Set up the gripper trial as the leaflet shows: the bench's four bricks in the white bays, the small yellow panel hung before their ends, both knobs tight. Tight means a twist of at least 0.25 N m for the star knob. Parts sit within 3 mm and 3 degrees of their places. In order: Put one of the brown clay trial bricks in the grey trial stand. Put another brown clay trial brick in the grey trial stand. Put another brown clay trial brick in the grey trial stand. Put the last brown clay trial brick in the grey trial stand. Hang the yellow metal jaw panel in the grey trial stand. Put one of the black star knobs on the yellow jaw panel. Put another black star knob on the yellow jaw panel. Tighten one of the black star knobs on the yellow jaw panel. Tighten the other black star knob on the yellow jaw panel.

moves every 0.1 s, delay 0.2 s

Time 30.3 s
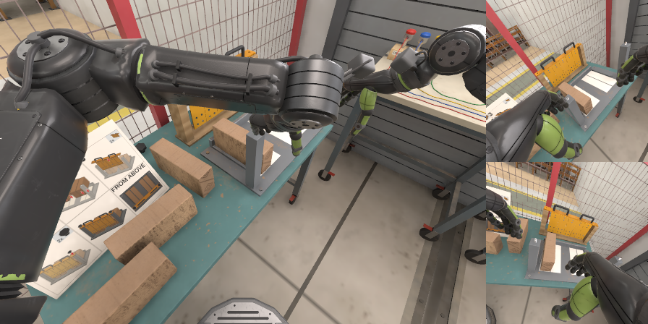C550 R557582352478597487453501588074t515502624i521591626m504591625r487592622l472593608e620554275 L521582334524596511546499411074t515498624i521408625m504409625r487408622l473410609e445534313 E500550

hold
hold
hold
hold
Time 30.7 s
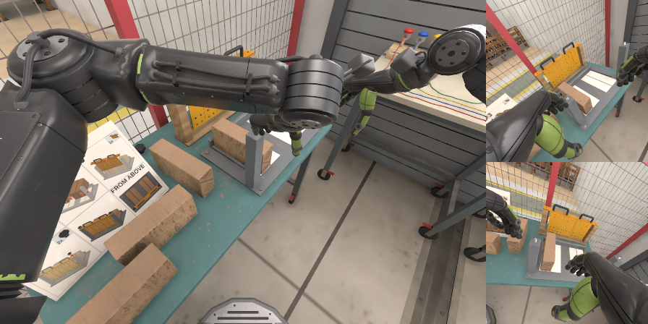C550 R557582352478597487453501588074t515502624i521591626m504591625r487592622l472593608e620554275 L521582334524596511546499411074t515498624i521408625m504409625r487408622l473410609e444534313 E500550

hold
hold
hold
R489499500500504501500t500491500i500509500m500510500r500509500l500508496 L487499504500504501500t500510500i500492500m500491500r500491500l500493497
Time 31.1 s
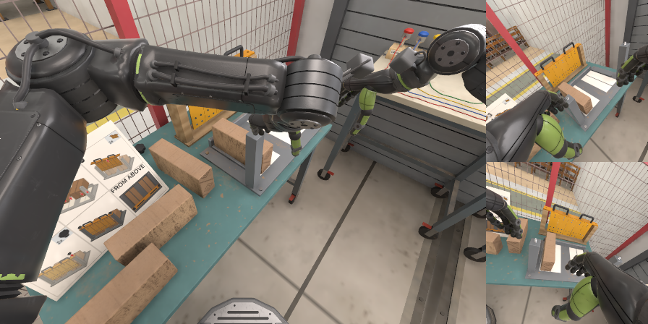C550 R557582352478597487453501588074t515502624i521591626m504591625r487592622l472593608e620554275 L520582334524596511546499411074t515498624i521408625m504409625r487408622l473410609e444534313 E500550

R476498501499508502500 L472499511499508502500
R463498502499512503500 L459498517499512503500i500493500
R457498503499515504500 L454498520499515504500l499494497
R455498502499516505500 L452499521498515504500m500499500l499494497e449502488
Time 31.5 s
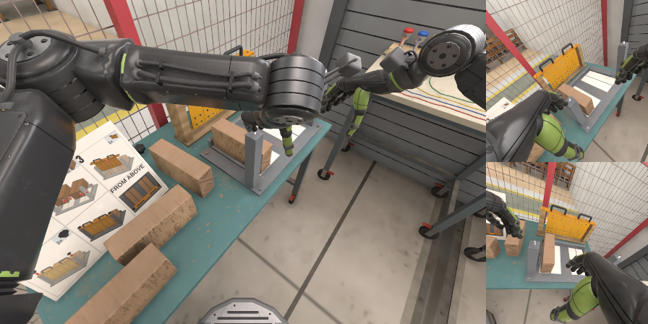C550 R552582352476596488458501591089t515495624i521599626m504599626r487599622l473597606e618554277 L515582337523597510541499409089t515506625i521402626m504402625r487401622l473407608e436535313 E500550

R456499501499516505500 L454499522498515504500l499494497
R456499500499516505500e480496523 L454498523499515505500
R456498500499516505500 L454498523499516505500
R456498500499516505500 L454499522499516504500l499496498
